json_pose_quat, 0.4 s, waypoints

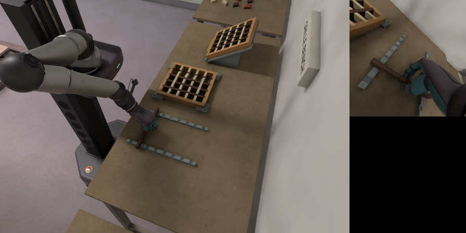R 359 -64 830, 0 0 -100, 100 0 0, 16, tips 15 31 124, 24 60 126, 7 63 125, -9 40 66, -21 39 59. Base. Camera 680 -572 1697, -21 56 -80, 93 36 0
{"arm": {"position": [0.359, -0.064, 0.830], "rotation": [0.001, 0.707, 0.707, -0.002], "gripper": 0.016, "thumb": [0.015, 0.031, 0.124], "index": [0.024, 0.060, 0.126], "middle": [0.007, 0.063, 0.125], "ring": [-0.009, 0.040, 0.066], "little": [-0.021, 0.039, 0.059]}, "base": [0.000, 0.000, 0.000]}

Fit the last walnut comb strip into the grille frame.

{"arm": {"position": [0.358, -0.064, 0.828], "rotation": [0.002, 0.707, 0.707, -0.002], "gripper": 0.006, "thumb": [0.016, 0.032, 0.125], "index": [0.024, 0.054, 0.125], "middle": [0.007, 0.055, 0.125], "little": [-0.020, 0.039, 0.059]}}
